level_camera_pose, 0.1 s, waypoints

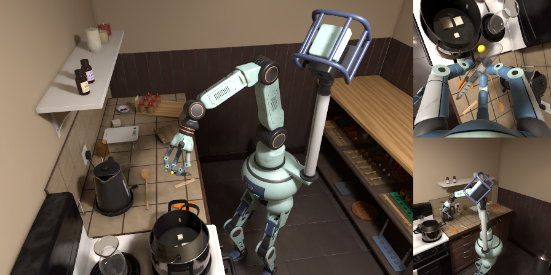R -145 794 914, -35 81 -48, -83 -2 56, 21, tips 0 -26 147, 9 11 144, -12 10 143. Base. Camera 2034, -1 57 82, 100 2 0
R464699479465581452417498556021t500500500i500500500m500500500 B500500500

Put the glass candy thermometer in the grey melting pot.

R464699479466581452417498556007t500511496i495492496m502495498 B467522571
